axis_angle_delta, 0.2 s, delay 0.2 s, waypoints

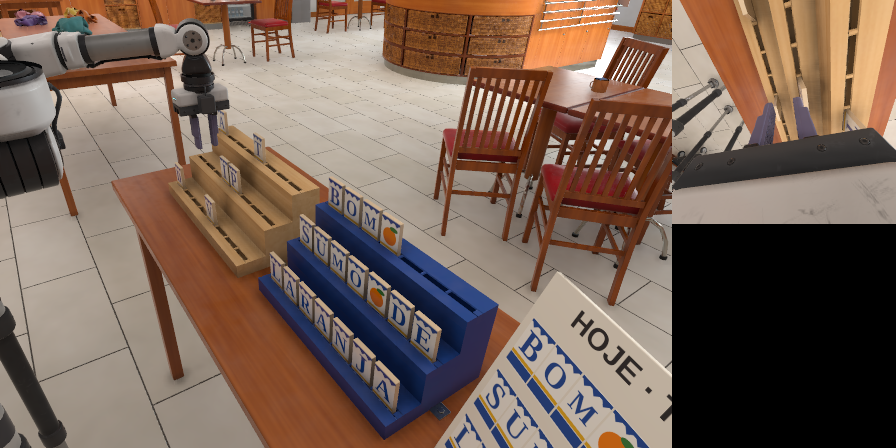R 596 271 195, 0 -1 -100, 100 0 0, 26. Base. Camera 269 -709 592, 49 69 -52, 82 -57 2

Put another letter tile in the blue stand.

position: -2.5 10.4 -2.3; rotation: 0.88 0.04 0.48 0.6
base: -0.1 0.0 0.0
